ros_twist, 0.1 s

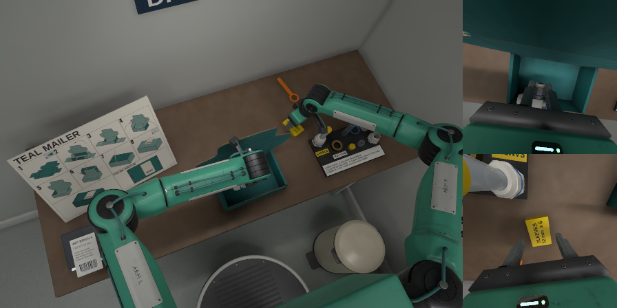R 661 -342 52, 10 4 -99, -29 96 1, 67. L 519 -55 128, 19 0 -98, -1 -100 0, 23. Base. Camera 270 161 1163, 30 -19 -94, -36 -93 8

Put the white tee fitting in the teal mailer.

right_twist: {linear: {x: 0.000, y: 0.000, z: 0.000}, angular: {x: 0.00, y: 0.00, z: 0.00}}
right_gripper: {position: 0.067}
left_twist: {linear: {x: 0.060, y: -0.247, z: -0.054}, angular: {x: 0.00, y: 0.00, z: 0.00}}
left_gripper: {position: 0.017}
cmd_vel: {linear: {x: 0.000, y: 0.000}, angular: {z: 0.00}}
